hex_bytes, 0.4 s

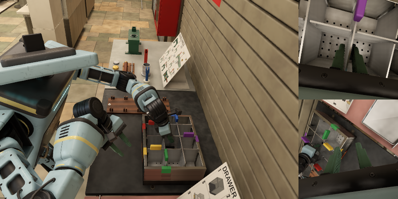R -45 647 546, 54 84 2, -58 38 -72, 33. L 164 814 762, 44 90 2, 5 0 -100, 17. Base. Camera 938, 4 61 79, 100 -7 0

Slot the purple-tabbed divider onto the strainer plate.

800800800800800800B3A8548007598037F67FF9A6800800800
